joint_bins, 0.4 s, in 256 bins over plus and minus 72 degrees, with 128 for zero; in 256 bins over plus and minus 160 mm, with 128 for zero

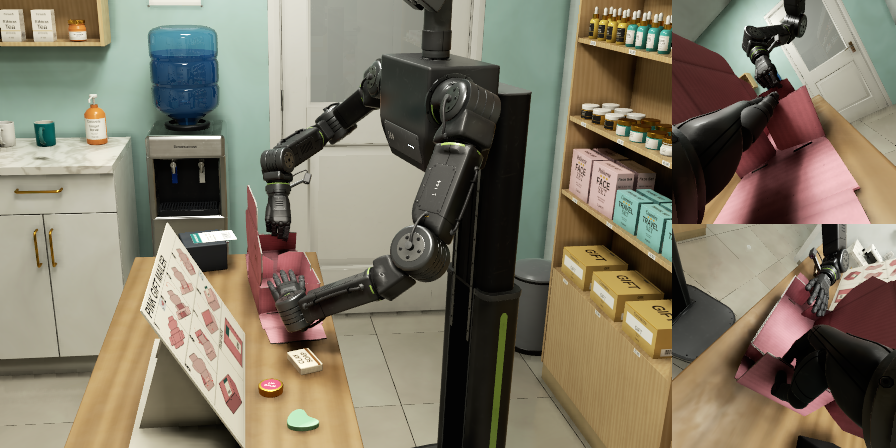R joints 11 61 -40 120 65 -64 -36, 342 -228 97, -4 -23 -97, 21 95 -23, 0, tips 14 27 90, 17 39 91, 6 38 52, -8 36 47, -18 35 43. L joints 26 24 -60 64 126 -60 -101, 374 -2 14, -22 -59 -78, -3 80 -60, 23, tips 41 -89 62, 23 -121 81, 4 -129 86, -15 -122 82, -33 -102 73. Torso joints 887. Base. Camera 802 1561 768, -30 -90 -32, -95 31 1

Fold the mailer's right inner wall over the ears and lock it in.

133 124 127 133 126 121 135 0 128 128 128 128 128 128 128 128 128 128 128 128 128 128 128 128 128 129 127 128 128 126 78 126 127 128 128 128 128 128 128 128 128 128 128 128 127 127 128 128 128 128
